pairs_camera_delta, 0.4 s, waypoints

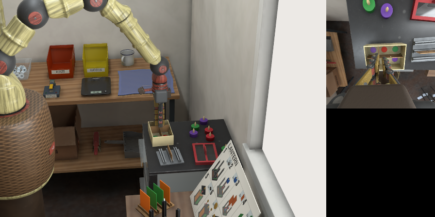R -14 62 2305, 0 87 49, 17 48 -86, 8. Camera 1255, 0 -87 -49

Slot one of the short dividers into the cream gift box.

position x=+1 y=+14 z=+4 grip=+1
